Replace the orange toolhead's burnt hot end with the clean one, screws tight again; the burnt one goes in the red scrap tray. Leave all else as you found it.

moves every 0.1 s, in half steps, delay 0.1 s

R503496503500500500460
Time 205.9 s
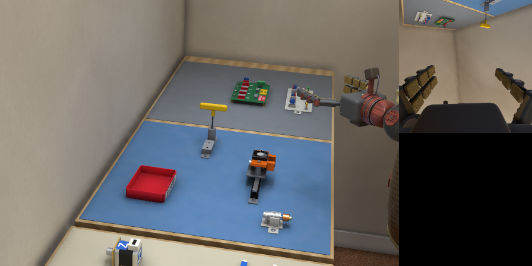C525 R582642623453507588412501453132e657551605

R499496504497504503460
R494496510493508505460
R484498518488514508500
R478498526484518513500
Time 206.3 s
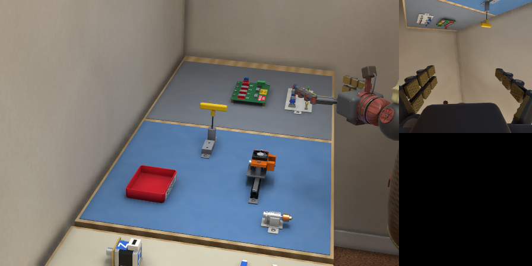C525 R581642624456508589410499456132e656551605

R475496529481522516460
R474494530480524514460
R474494530480524514460
R473496532478524516460
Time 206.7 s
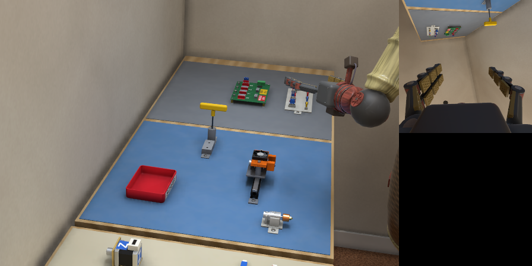C525 R574642630472518594405483474104e651551607

R472496529478524516460
R472496529478524516460
R472496529480522514463
R471496531480522514500
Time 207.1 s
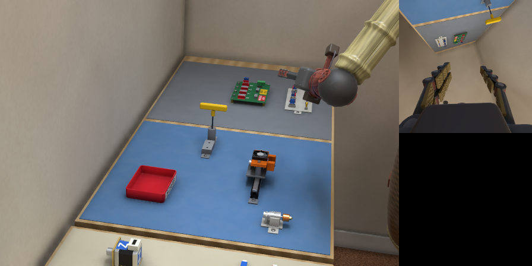C525 R568642637487530594405469496067e646551609

R474494530480524517500
R474494530480524517500
R472496529478524516500
R472496529478524516500
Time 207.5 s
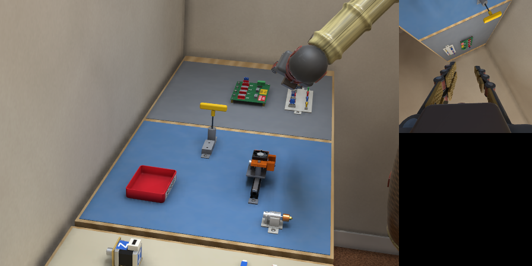C525 R561641643499543590410460519044e642550613

R471496531478524516500
R471496531480524517500
R472496529481524516500
R472496529480522514500
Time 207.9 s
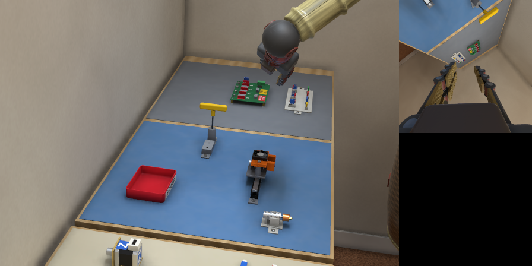C525 R554642649510557581421454542044e637550617

R472496529478522516500
R472494529480524517500
R472496529480524517500
R471496528478524516500
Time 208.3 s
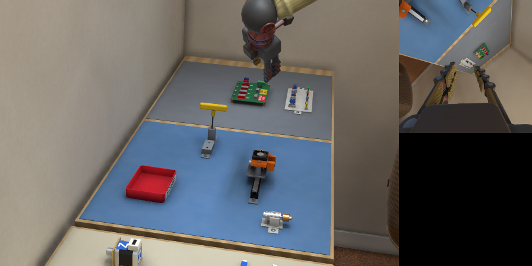C525 R548641655516570569436454562044e632549622

R472496529478524516500
R472496529480524517500
R472496529480524517500
R472494529478524516500
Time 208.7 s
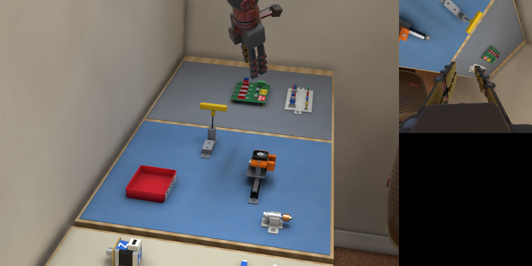C525 R541642661519582554455459579044e628549627

R471494531478522516500
R470496529481522516500
R471496528481524516500
R471496528478524516500
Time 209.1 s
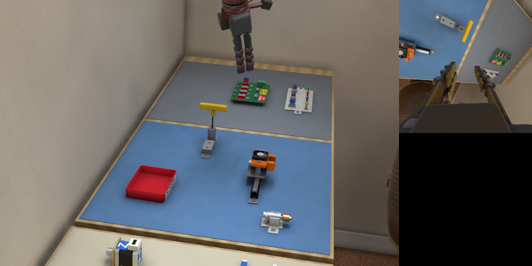C525 R533641667517591537474468591044e624550634

R472494529478524516500
R472494529480524517500
R471496528480524517500
R471496528480524517500
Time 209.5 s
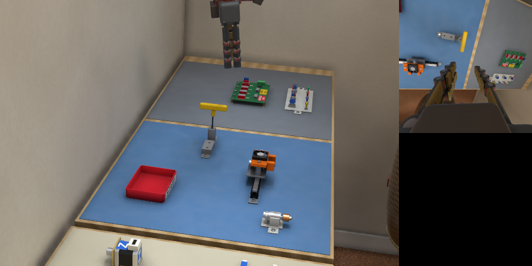C525 R526641673512597520495481598044e621551640

R471496528481524516500
R474494528481522516500
R479496521484518513500
R486494517489514509500
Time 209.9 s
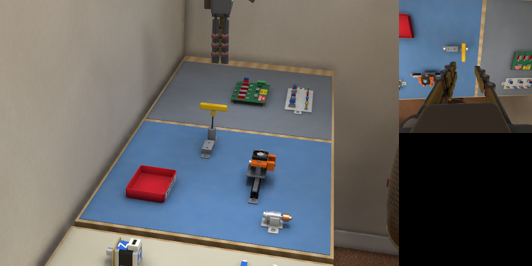C525 R520641679503600504513495599044e618553647

R493498508493508505500
R500496503
hold
hold
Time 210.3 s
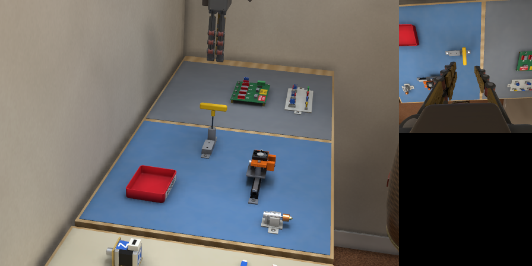C525 R518641680500600500519500598044e618554650

hold
hold
Re495524503
R506494502
Re496516502
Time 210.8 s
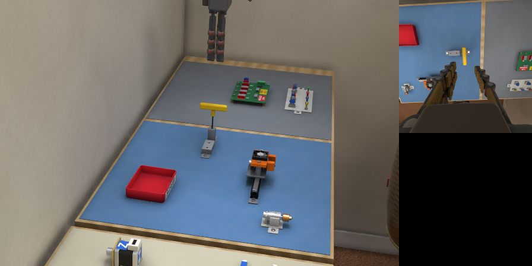C525 R518641680500600500518500598044e618554650

hold
hold
hold
R503500500
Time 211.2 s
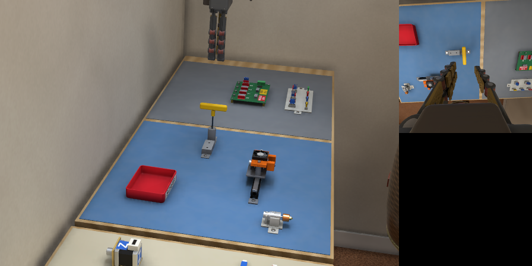C525 R518640680500600500518500598044e618555650

R503510500e492526503
R504526501e492542503
R504542501e492554503
R502548501e492556503
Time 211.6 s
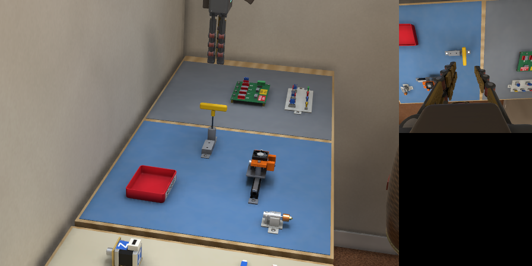C525 R518644680500600500518500598044e618559650

R504556501e489560504
R504550501e492556503
R504542501e492552503
R503540500e492550503
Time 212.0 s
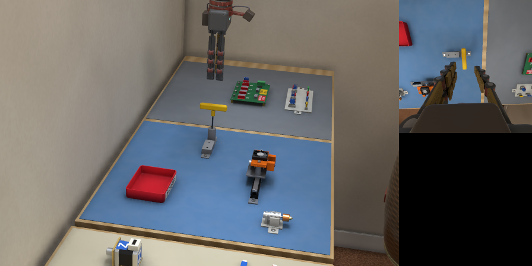C525 R518656680500600500518500598044e618569650

R503540500e490550502
R503536500e492548503
R504534501e492548503
R503528503e492546503
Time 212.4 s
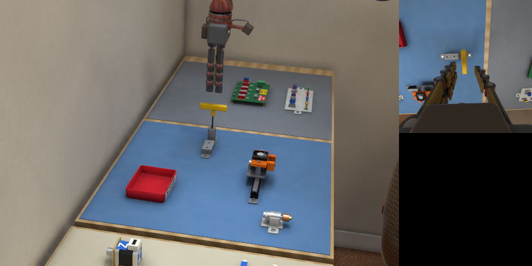C525 R518665680500600500518500598044e618579650

R503516503e492534503
hold
hold
R503496500
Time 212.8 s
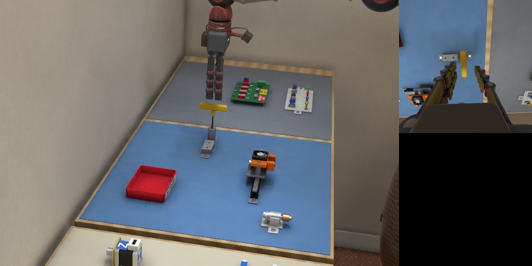C525 R518669680500600500518500598044e618584650

hold
hold
R498516496
R495534490499500502500
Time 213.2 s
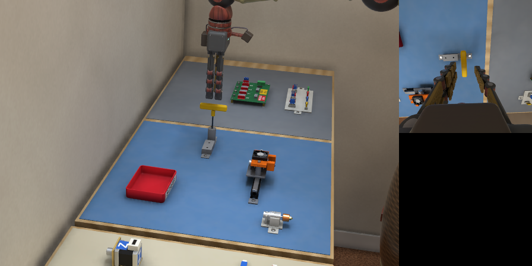C525 R518669680500600500518500598044e618584650

R497548492
R500546497
R503536500
R504522501
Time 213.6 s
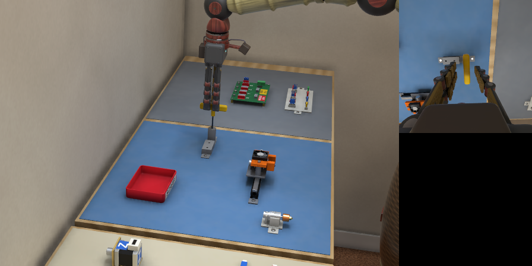C525 R517678678500600500518500598044e616587650

R504510501
hold
hold
R503498500500500500460
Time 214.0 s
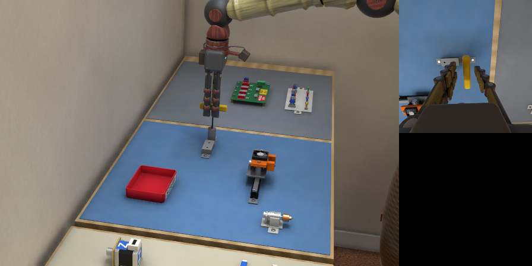C525 R517682678500600500518500598044e616588650

R503498500500500500460
R503496500500500500460
hold
hold
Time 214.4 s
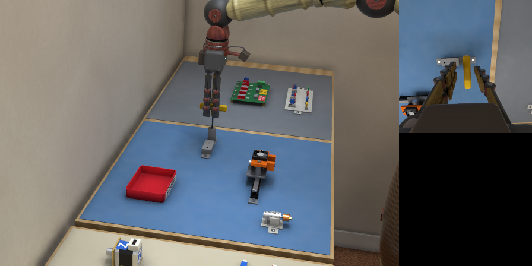C525 R517682678500600500518500598044e616588650

R503496503500500500460
R503498503500500500464
hold
hold
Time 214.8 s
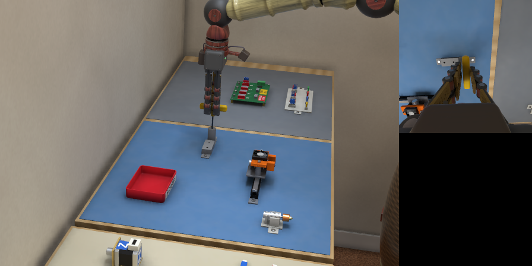C525 R517682679500600500518500598016e616588650

hold
hold
hold
hold
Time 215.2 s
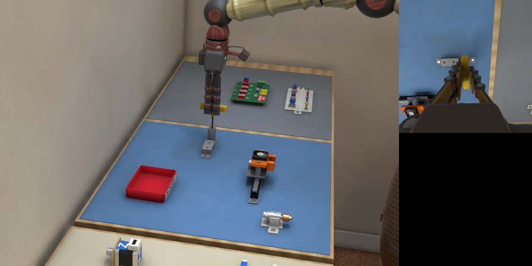C525 R517682679500600500518500598014e616588650

hold
R503476500
R503454500
R504434501
R505430497500506500500
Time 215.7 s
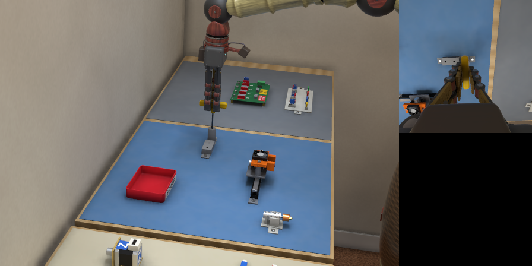C525 R517678678500600500518500598014e616587650

R515440476500542500500e507486492
R526458451500580500500e518484479
R539474428500598500500
R542478415499602502500
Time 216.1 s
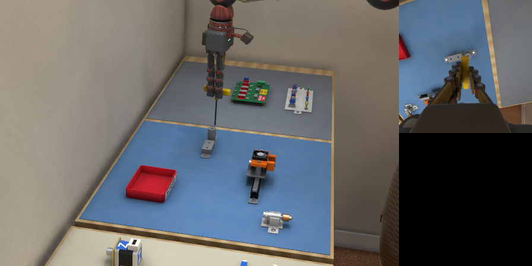C525 R520667673500600500547500588014e621582647

R546484410497602500500
R546484410497602500500
R544486412497602500500
R546486410497602500500
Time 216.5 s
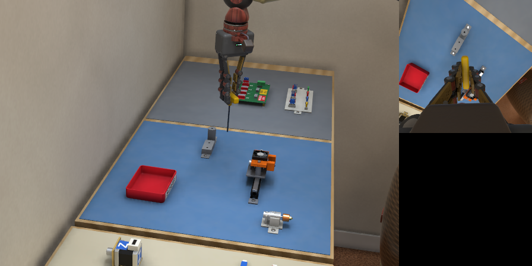C525 R528663654499600501595500532014e632575638

R546484410497602500500
R546482410497602500500
R546484410496602499500
R544486412496604499500
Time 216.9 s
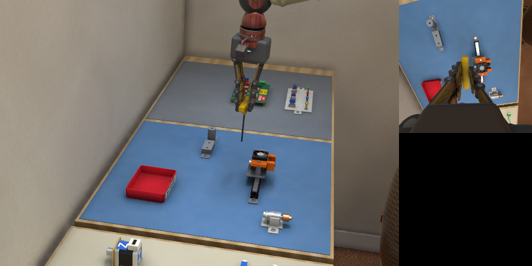C525 R538660634499600501591501458014e642570631

R538492425497604500500
R530498441498596499500
R520512464498560499500
R510522485
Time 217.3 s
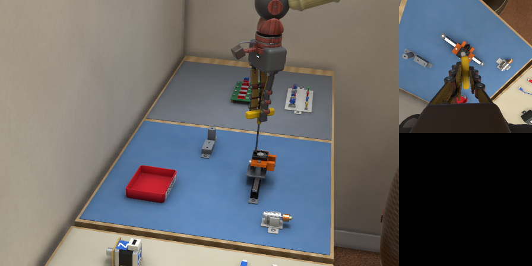C525 R546659618500600501538501408014e648567627

R505516497
R503502500
R503496500499500502500
hold
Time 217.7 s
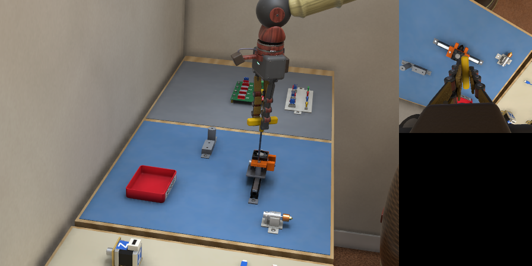C525 R547663616500600500530500404014e648568626

hold
hold
hold
R506500502
R509502505
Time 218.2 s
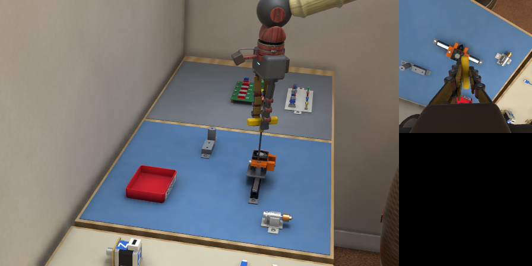C525 R547663616500600500530500404014e648568626

R507506504
R504506501
Re493526499
hold
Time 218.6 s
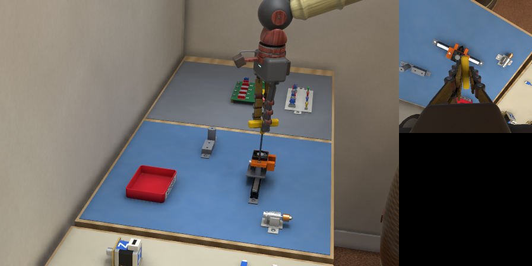C525 R547665616500600500530500404014e649568627

hold
hold
R502498501498452499500
R502498501500402497500
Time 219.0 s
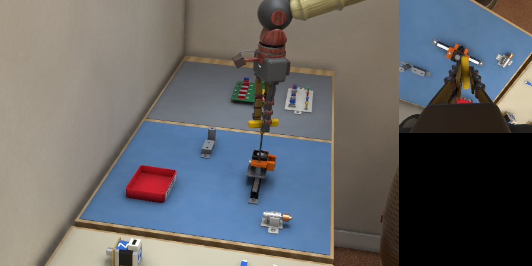C525 R547665616500600500530500404014e649569627

R502498501500382497500
R503498500500380500500
R504498501499380502500
R504498501497380500500
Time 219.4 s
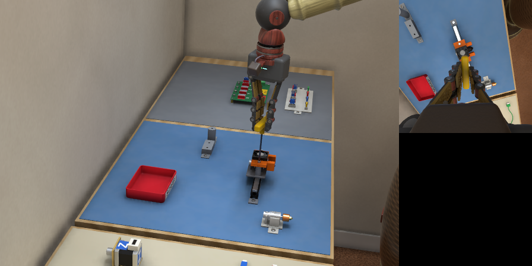C525 R547665616500600501593500464014e648569626

R502498501498382499500
R503498500501382498500
R503498500500380500500
R503498500498380499500
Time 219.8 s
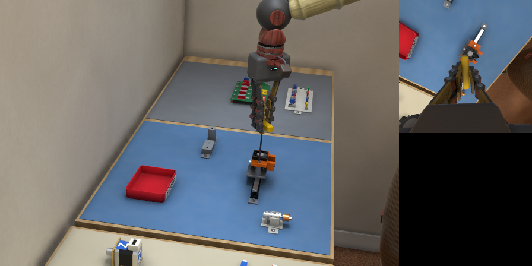C525 R547665616500600501587500550014e648568626

R503498500498380499500
R503498500498380499500
R506498500500380500500
R506498500500380500500
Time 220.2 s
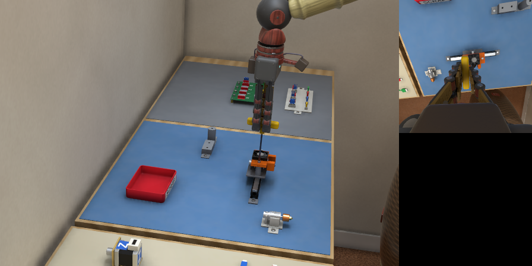C525 R546665616500600500516500599014e648567627

R504498501500382500500
R504498501500382497500
R504498501501380498500
R504498501501380498500
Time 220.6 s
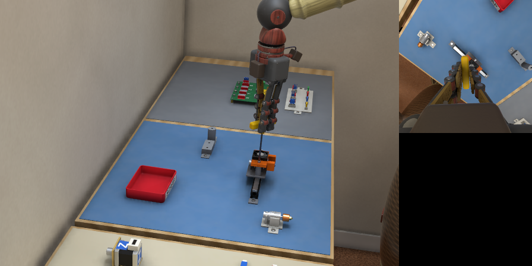C525 R547665616500600499433500575014e648566627

R504498501501380498500
R504498501500380500500
R504498501500380500500
R504498501500380500500
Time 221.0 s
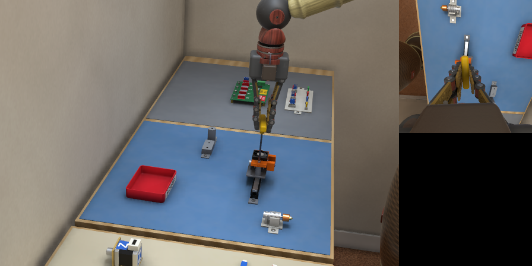C525 R547664616500600499400500495014e647566627

R504498501500382500500
R504498501500390500500
R504498501500430500500
R504500501500474500500
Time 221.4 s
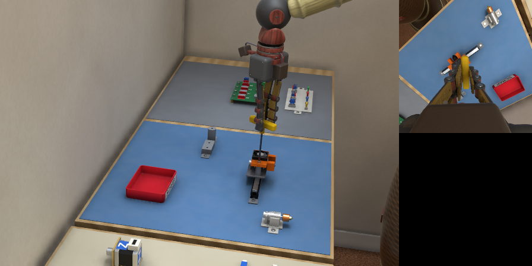C525 R547664616501600499435500424014e647565627

hold
hold
R502494501
R502488501498508499500
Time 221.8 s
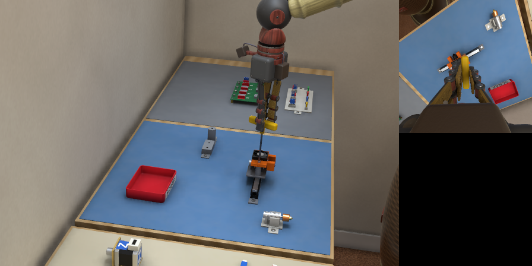C525 R547664616501600499439500421014e647565627

R502486501498550499500
R503488500500594500500
R503494500500616500500
R502496501500618500500
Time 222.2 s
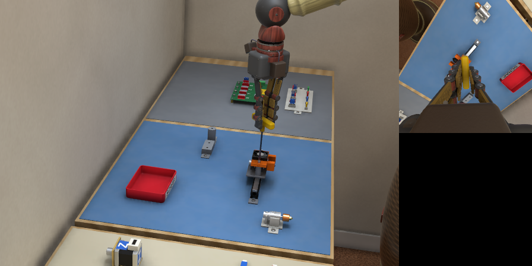C525 R547663616501600499410500456014e647564627

R502498501500618500500
R502496501500620500500
R503496503500620500500
R503496503498618499500
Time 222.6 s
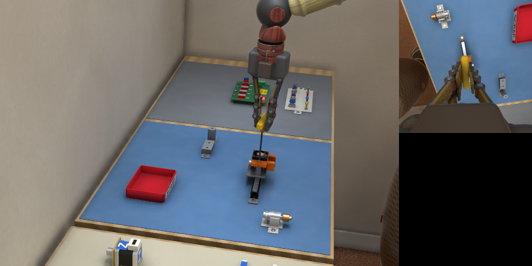C525 R547663616500600499409500542014e647564627

R502496501498618499500
R502496501500620500500
R503498500500620500500
R504496501500620500500
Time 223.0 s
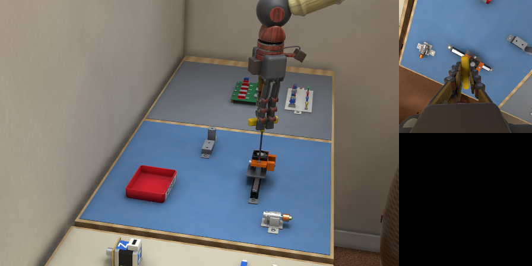C525 R547663616500600499475500597014e647563627

R503496503500620500500
R502496501500620500500
R503496500499618502500
R504496501499618502500
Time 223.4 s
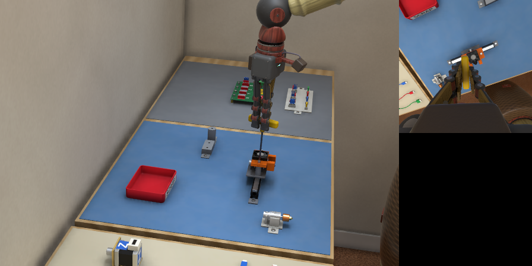C525 R547663616500600500560500580014e647562626

R504496501500620500500
R504496501498620499500
R502498501498620499500
R503498503500620500500
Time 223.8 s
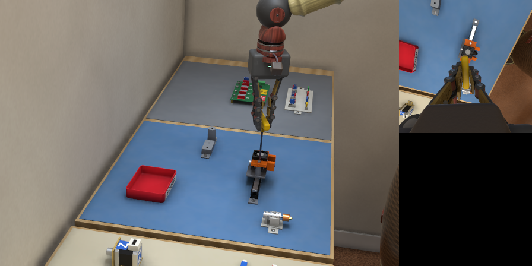C525 R547663616501600500600499504014e647562626

R504496501500620500500
R506496500500620500500
R503496500500620500500
R502496501500610500500
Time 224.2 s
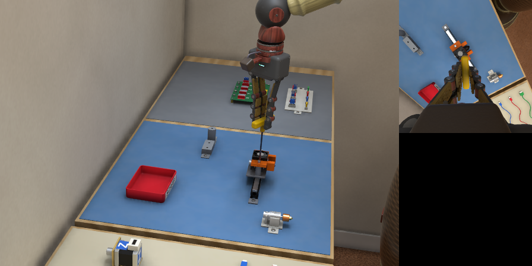C525 R547663616501600500566499425014e646561626

R502496501500570500500
hold
hold
hold
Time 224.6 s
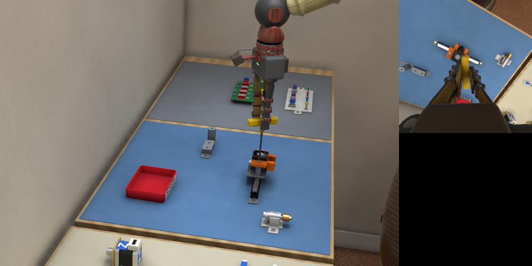C525 R547663616502600500530499405014e646561626

hold
R502500501
R502504501500502500500
R503506500500494500500
R504502501499452502500
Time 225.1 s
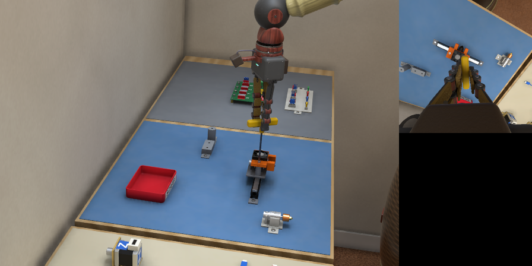C525 R547664616502600500530499405014e645561626

R504498501499406502500
R504498501499384502500
R503498500500380500500
R503498500500380500500
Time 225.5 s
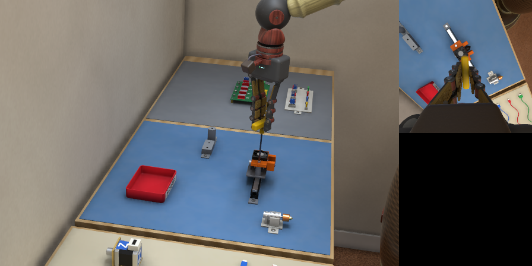C525 R547664616501600500583500445014e646561626

R503498500500382500500
R503498500499382502500
R503498500500380500500
R502498501500380500500
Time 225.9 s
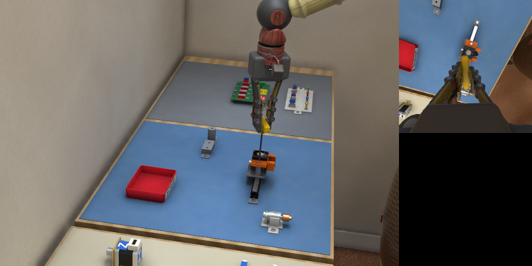C525 R547664616500600501596500529014e646561626

R502498501500380500500
R503498500500380500500
R503498500500380500500
R503498500500382500500
